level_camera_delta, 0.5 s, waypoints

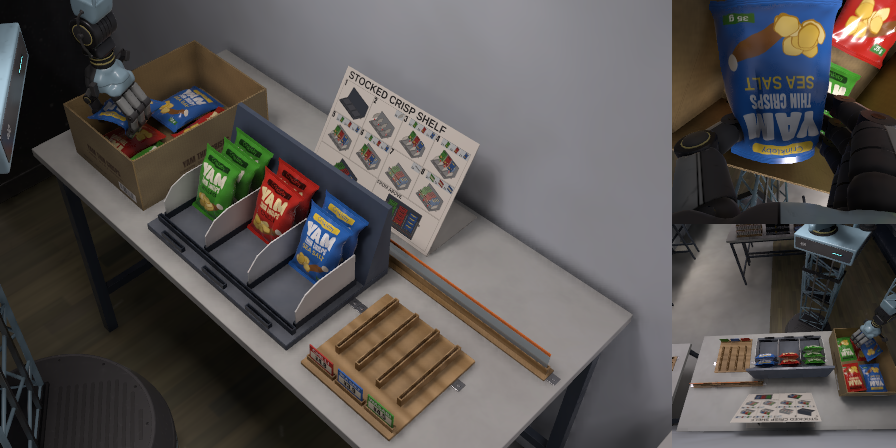R -547 1363 1688, 4 100 0, 93 -4 -38, 80, tips 0 -53 176, 30 48 178, 0 50 178, -30 48 178. Base. Camera 1472, 0 72 70, 100 0 0

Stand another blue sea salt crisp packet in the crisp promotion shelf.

R501430499499500504498t500501499i500499500m500500500r500500500 B500500500
